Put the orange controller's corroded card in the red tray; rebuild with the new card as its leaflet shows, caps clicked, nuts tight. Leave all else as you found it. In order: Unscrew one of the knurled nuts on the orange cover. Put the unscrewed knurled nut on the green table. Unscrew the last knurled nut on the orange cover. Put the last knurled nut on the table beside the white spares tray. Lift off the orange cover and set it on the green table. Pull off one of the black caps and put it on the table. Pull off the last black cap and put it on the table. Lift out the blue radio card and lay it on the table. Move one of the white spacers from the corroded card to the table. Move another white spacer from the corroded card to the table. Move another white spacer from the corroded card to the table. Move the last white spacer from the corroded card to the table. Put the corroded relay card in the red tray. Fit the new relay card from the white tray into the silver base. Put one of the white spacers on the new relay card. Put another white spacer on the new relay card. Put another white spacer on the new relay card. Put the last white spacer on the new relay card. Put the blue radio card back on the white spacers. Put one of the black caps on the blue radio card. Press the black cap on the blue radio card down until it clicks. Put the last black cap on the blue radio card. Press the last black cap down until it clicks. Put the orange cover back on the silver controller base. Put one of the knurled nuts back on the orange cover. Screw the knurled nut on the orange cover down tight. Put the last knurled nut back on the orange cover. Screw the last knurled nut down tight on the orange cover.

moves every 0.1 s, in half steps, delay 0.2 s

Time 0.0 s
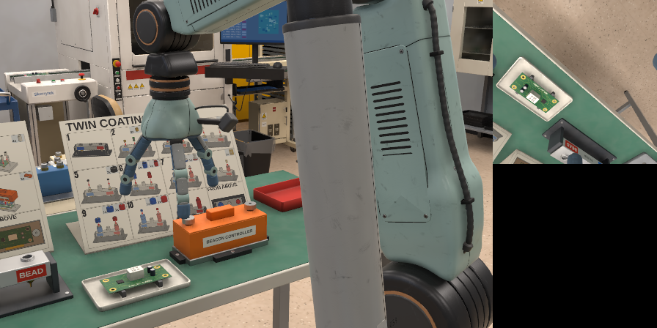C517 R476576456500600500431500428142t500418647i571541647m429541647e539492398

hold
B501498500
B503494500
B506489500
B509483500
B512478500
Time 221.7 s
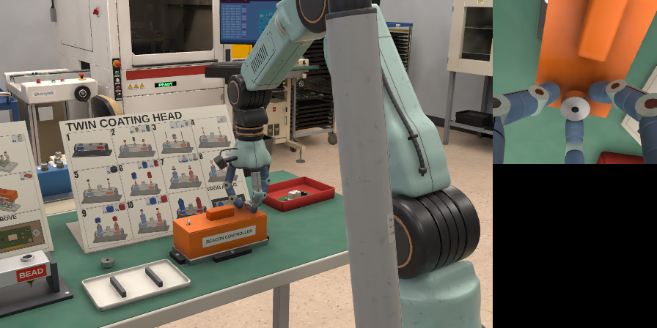C517 R507614542500600501452500588031t500476647i520512647m480511646e540504476

R500500500498380500500
R500500500500382500500
R500500500500382500500
R500500500500382500500
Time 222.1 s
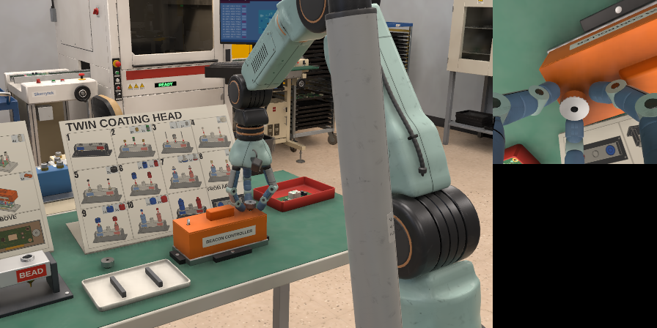C517 R507614542500600500401500516031t500476647i520512647m480511646e540504476

R500500500500382500500
R500498500500382500500
R500498500500380500500
R500500500500382500500
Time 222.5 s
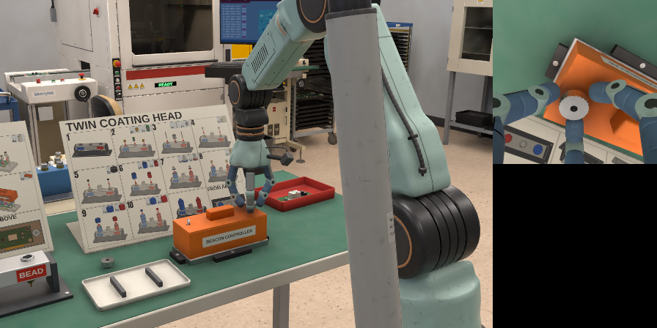C517 R507614542500600500426500433031t500476647i520512647m480511646e540504476

R500500500500382500500
R500500500500388500500
R500500500500430500500
R500500500500476500500
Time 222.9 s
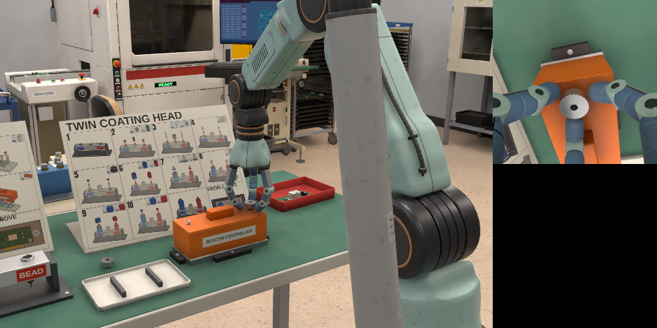C517 R507614542500600500505500400031t500476647i520512647m480511646e540504476

hold
hold
R500500500500504500500t500505500i495498500m504498500
R498500500500506500500
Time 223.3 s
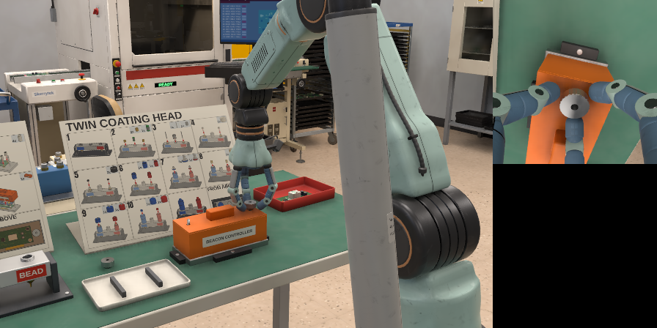C517 R507614542500600500526500403031t500476647i520512647m480511646e540504476

R498500502500508500500t500505500i495497500m504498500
R500500500500518500500t500502499i497498498m502499499
R500500500500558500500t500505498i492495496m506497497
R500500500500598500500
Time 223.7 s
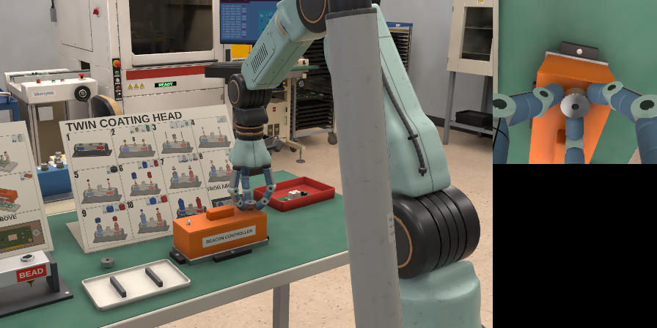C517 R506613542500600500520500402023t500481647i517511647m483509647e540504476

R500500500500616500500t500506497i491496496m507496497
R500500500500616500500t500507497i489495495m507495496
R500500500500618500500t500508496i488494494m509494495
R500498500500620500500t500510495i487493493m510494494
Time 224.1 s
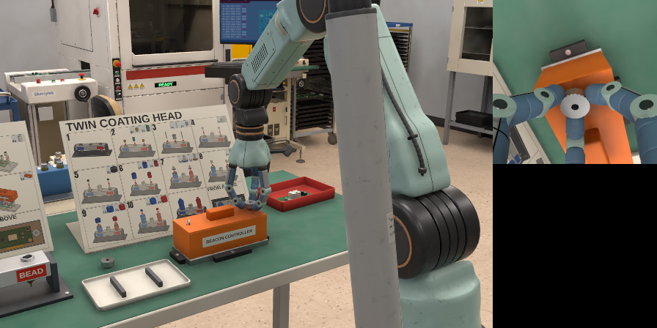C517 R506614542500600500451500413021t500481646i517509646m485509646e540504476

R500498500500620500500t500511495i486492492m512493494
R500498498500620500500i485492492m513493493
R498498498500618500500t500511495m512493493
R498498500500618500500
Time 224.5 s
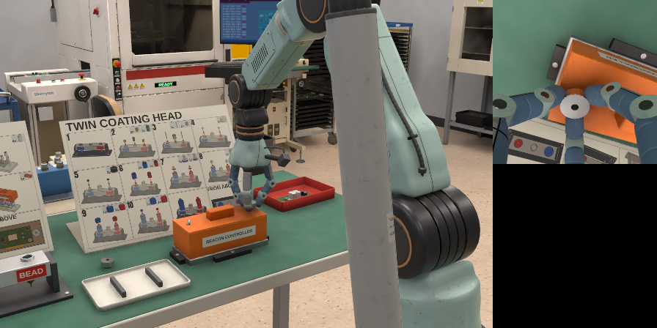C517 R507614542500600500401500484020t500481646i516509646m485508645e540504476

R498498500500618500500
R500498500500618500500
R500498500500618500500
R500498500500620500500
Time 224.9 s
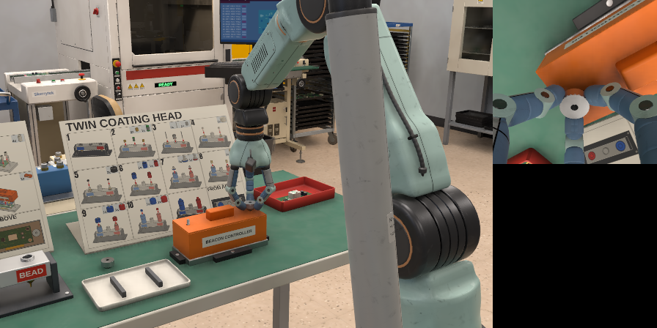C517 R507614542500600500426500567020t500481646i515509646m485508645e540504476

R498498500500620500500
R498498500502620500500
R500498500502618500500i487491492
R500498500500618500500
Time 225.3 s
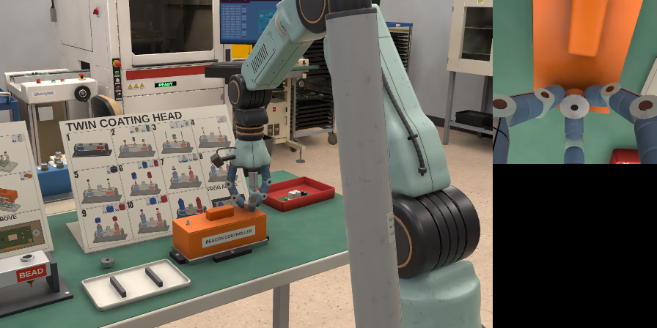C517 R507614542500600500507500600020t500481646i515510646m485508645e540504476

R498498500500620500500
R498498500500620500500
R498498500500618500500
R498500500500618500500
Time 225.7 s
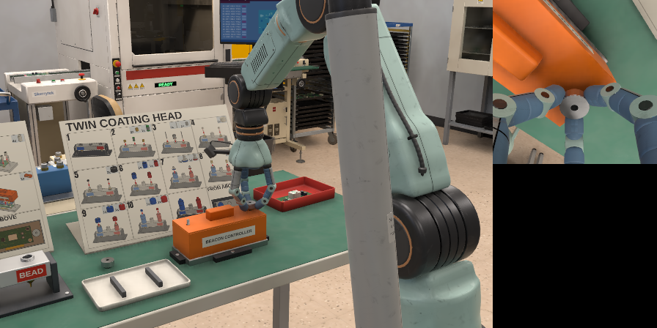C517 R507614542500600500582500557020t500482646i515509646m485508645e540504477

R500500500500618498500
R500498500500618498500
R500498500502620500500
R500498500502612500500
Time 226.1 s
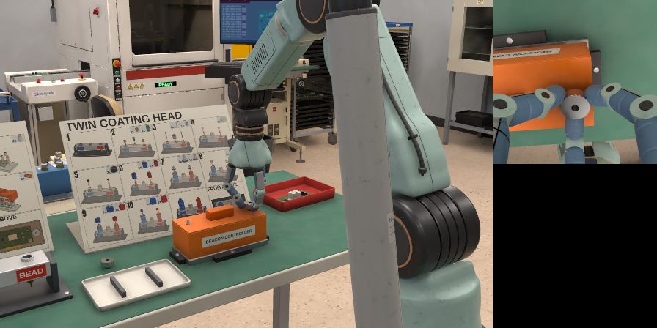C517 R506614542500600499596500471020t500482646i515510646m485509645e540504477

R500498502500568500500
R500498502500524500500
hold
hold
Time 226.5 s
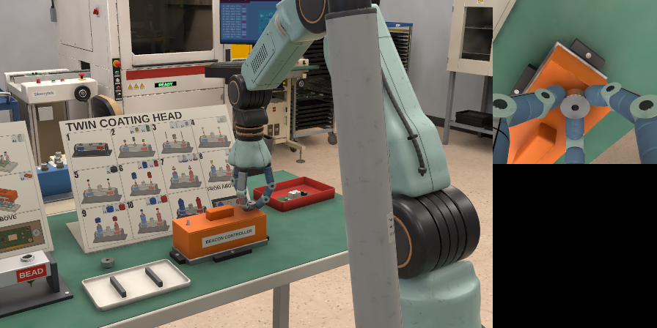C517 R506614542500600500559500419020t500482646i516510646m485509645e540504477

R500498500500492500500t500508496i490492494m509494495
R500498500500478500500t500503499i496497499m503498499
R500498500500440500500t500499500i501500500m499501500
R500500502500402500500t500497500i503501500m498502500
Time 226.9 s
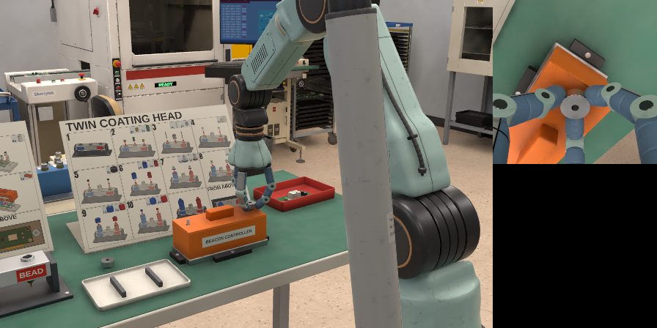C517 R506614542500600500562500422020t500482646i516510646m485508645e540504476

R500500500500384500500
R500500500500382500500t500498500
R500500500498382500500
R500500500498382500500
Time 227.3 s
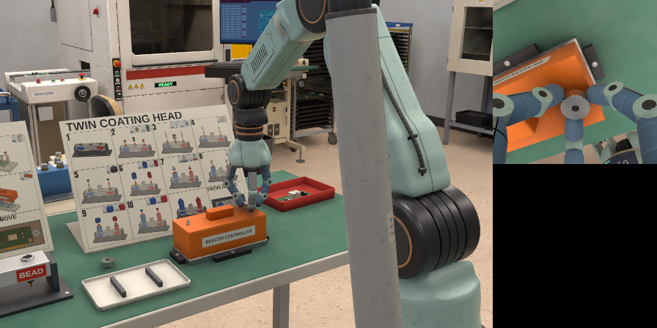C517 R506614542500600500599500483026t500479646i518511646m482510646e540504476

R500500500500380500500
R500500500500380500500
R500500500500380500500
R500500500500382500500
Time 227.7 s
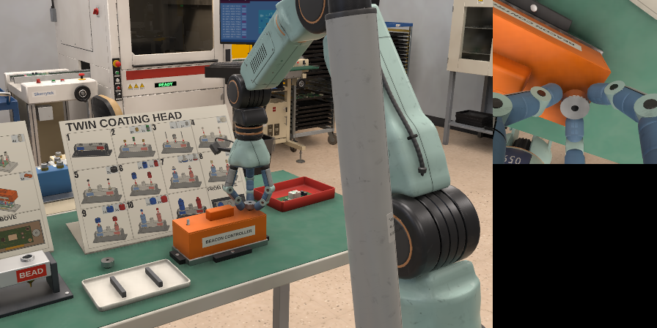C517 R506614542500600500575500566027t500478646i519511646m482510645e540504476

R500500500498382500500
R500500500498382500500t500499500i501501500m499501500
R500500500500382500500
R500500500500382500500
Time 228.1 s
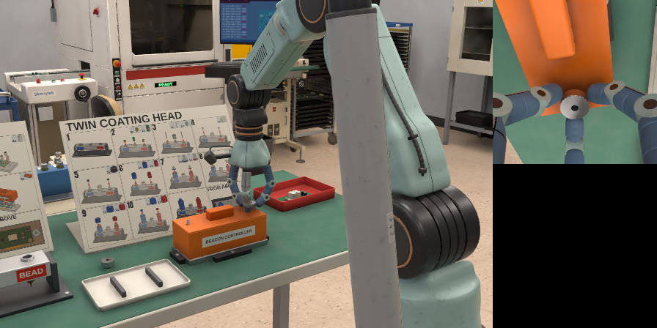C517 R506614542500600500494500600027t500478646i519511646m482510645e540504476

R500500500500380500500t500499501m499501501
R500500500498380500500i501500500m499501501
R500500500498382500500m499501501
R500500500500382500500t500499500
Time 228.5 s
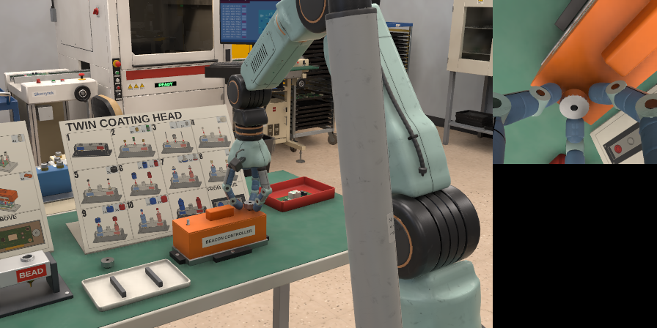C517 R506614542500600501418500558030t500477646i519512646m481511646e540504476

R500500500500380500500m499500500
R500500500500380500500
R500500500500382500500
R500500500500380500500
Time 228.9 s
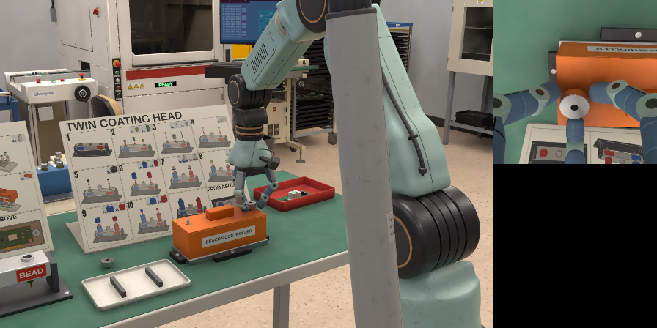C517 R506614542500600500404500472031t500476647i520512646m480512646e540504476

R500500500500380500500
R500500500498382500500
R500500500498382500500
R500500500500388500500
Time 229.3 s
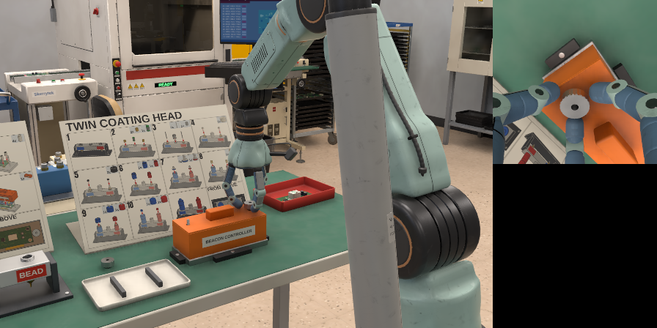C517 R506614542500600500462500407032t500476647i520512646m479512646e540504477

R500500500500432500500
R500500500500476500500
hold
hold
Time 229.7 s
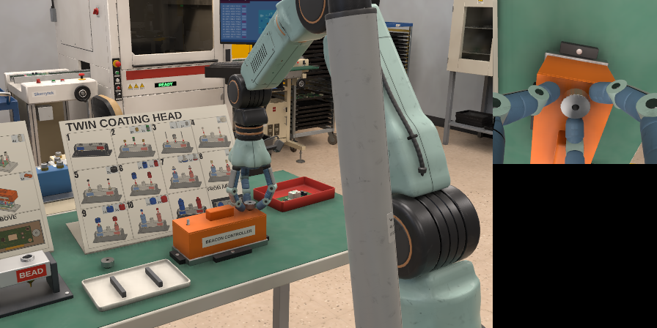C517 R506614542500600500525499403032t500476647i520512646m479512646e540504477

R500500500500502500500t500505500i496498500m504498500
R500500498500506500500
R500500498500510500500t500505500m504498500
R500500500500518500500t500501500i499499500m501499500
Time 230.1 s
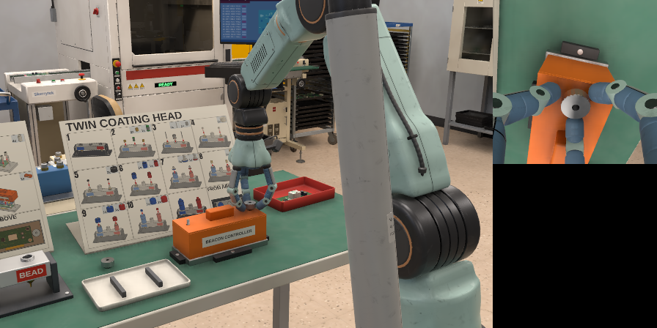C517 R506614542500600500524500403026t500479647i518511646m482511647e540504477

R500500500500556500500t500506497i494496497m506496497
R500500500502598500500t500511495i487493494m512493494
R500500500502616500500t500513494i484492492m515491492
R500498500500618500500
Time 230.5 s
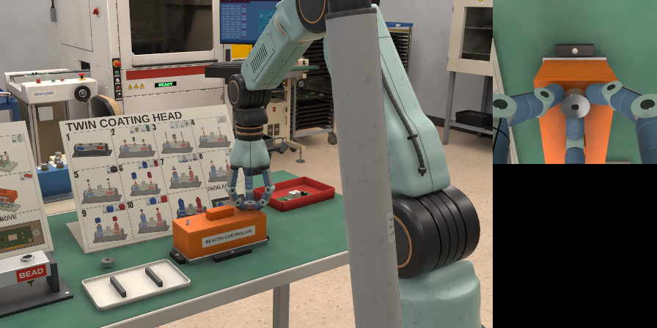C517 R506614542500600500482500402021t500481646i516509646m484510646e540504476

R500498500500618500500m513491492
R500498500500620500500
R500498500500618500500
R500498500500620500500
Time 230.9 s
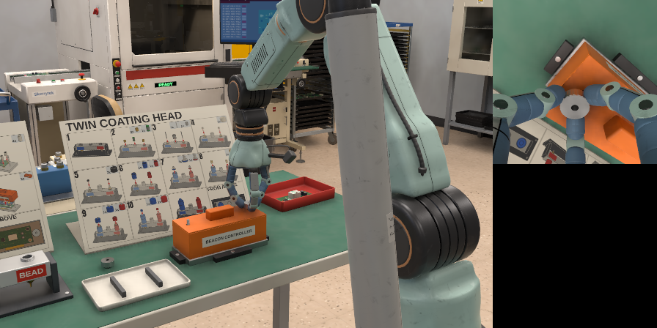C517 R506614542500600500412500452020t500482646i516508646m485509646e540504476

R500498500500620500500
R500498500500620500500
R500500500500618500500
R500500500500620500500
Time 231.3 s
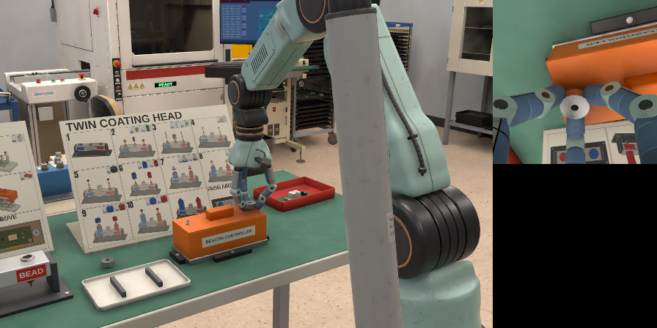C517 R506614542500600500408500539020t500482646i516508646m485509646e540504476

R500498500500620500500
R500498500500620500500i485494492m512490492
R498498500500618498500
R498500500500618498500
